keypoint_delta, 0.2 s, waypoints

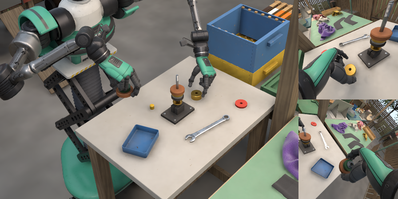R -127 825 1039, 0 100 1, 94 0 -34, 50, tips 15 13 125, 24 78 125, 6 78 126, -10 43 56, -22 42 51. L 140 1076 1338, -35 90 -24, -57 0 82, 47, tips 15 -4 124, 15 -89 126, 6 -43 74, -10 -40 64, -21 -39 59. Base. Camera 1941, -4 64 77, 100 6 0

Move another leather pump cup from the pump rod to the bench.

R500499500513501495485501505t501519497i499491499m500489498r500500500l500500500 L486455478498501505503501497t500500500i500500500m500500500r500500501l500500500 B500500500
